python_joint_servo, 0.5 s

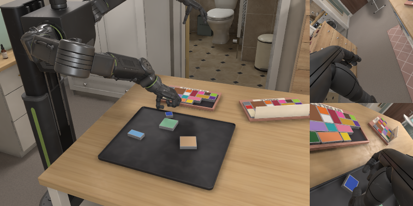R joints 103 43 -125 118 -136 47 -102, 500 -119 890, 1 0 -100, 94 33 1, 20, tips 14 17 90, 14 62 91, 5 37 62, -9 34 56, -18 33 50. L joints 124 69 -111 105 76 -72 49, 539 359 1091, 0 0 -100, -98 -20 0, 81, tips 13 10 103, 18 -89 104, 3 -90 105, -11 -90 102, -24 -88 86. Torso joints 701. Base. Camera 704 -1089 1496, -22 83 -50, 97 23 -5
right.servo_j([1.799, 0.759, -2.176, 2.066, -2.369, 0.822, -1.773])
right.gripper.move(0.020)
right.move_thumb(0.014, 0.017, 0.090)
right.move_index(0.014, 0.062, 0.091)
right.move_middle(0.005, 0.037, 0.062)
right.move_ring(-0.009, 0.034, 0.056)
right.move_little(-0.018, 0.033, 0.050)
left.servo_j([2.157, 1.212, -1.942, 1.835, 1.331, -1.253, 0.850])
left.gripper.move(0.081)
left.move_thumb(0.013, 0.010, 0.103)
left.move_index(0.018, -0.089, 0.104)
left.move_middle(0.003, -0.090, 0.105)
left.move_ring(-0.011, -0.090, 0.102)
left.move_little(-0.024, -0.088, 0.086)
torso.move(0.701)
base.move(0.000, 0.000, 0.000)

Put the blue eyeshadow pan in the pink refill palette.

right.servo_j([1.711, 0.735, -2.177, 2.013, -2.447, 0.799, -1.740])
right.move_thumb(0.014, 0.017, 0.091)
right.move_index(0.014, 0.062, 0.092)
right.move_ring(-0.009, 0.034, 0.055)
right.move_little(-0.017, 0.033, 0.050)
